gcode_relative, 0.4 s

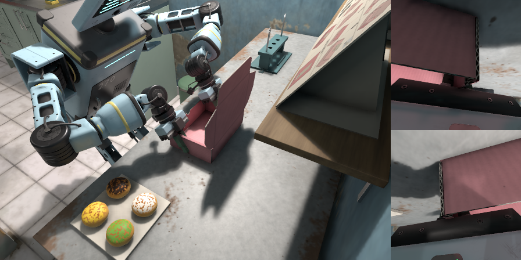R 575 -142 23, 56 -1 -83, 2 100 0, 9. L 594 98 26, 57 0 -82, 0 100 0, 9. Camera 939 -627 657, -41 61 -67, 85 53 -3

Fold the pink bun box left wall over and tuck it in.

T1 G91 G1 X0.0 Y0.0 Z0.0 A0.0 B0.0 C0.0 S0.0
T2 G91 G1 X0.6 Y-1.3 Z-3.3 A-0.1 B0.2 C0.1 S7.2
